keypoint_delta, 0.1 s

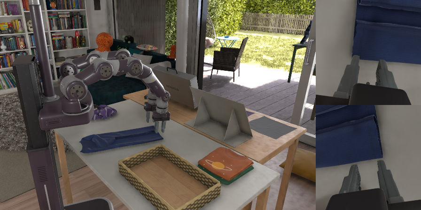R 9 733 1385, -9 100 -4, 94 10 32, 31. L -50 737 1537, -11 99 -4, -94 -12 -32, 30. Base. Camera 1602, 0 38 93, 100 0 0

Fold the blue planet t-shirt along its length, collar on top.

R510506510497500499497501500 L519507502499500499498501500 B500500500
